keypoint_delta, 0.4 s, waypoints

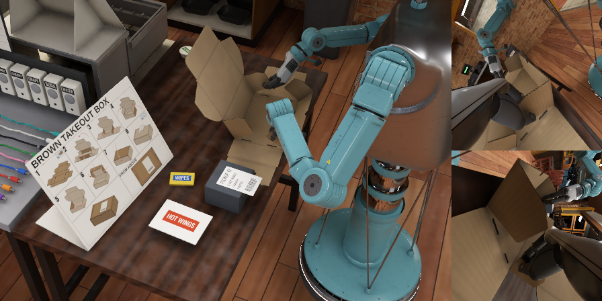R 170 1247 1582, -65 72 25, -32 3 -95, 0, tips 14 40 123, 20 52 125, 5 52 124. L 176 1242 1315, -21 98 6, -29 0 -96, 0, tips 15 -39 124, 21 -51 126, 4 -51 124. Base. Camera 2078, 1 71 71, 100 -2 0

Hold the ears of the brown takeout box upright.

R499505501503502500503502500t509525489i500480490m500494497 L469518515532506489532506489t503475489i497520491m501507497 B500500500
